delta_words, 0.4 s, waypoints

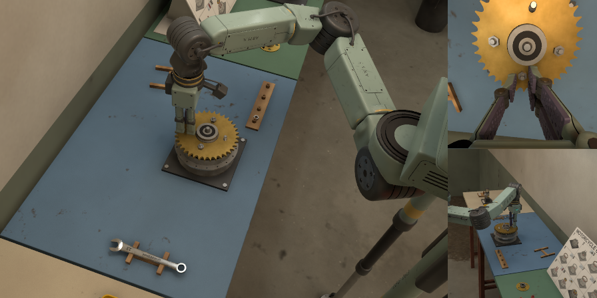R -23 798 695, 0 100 1, -19 1 -98, 18. Base. Camera 903, 6 79 61, 100 -8 0

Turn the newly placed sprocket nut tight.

R right 1 away 1 cw 11 close 12 B500500500
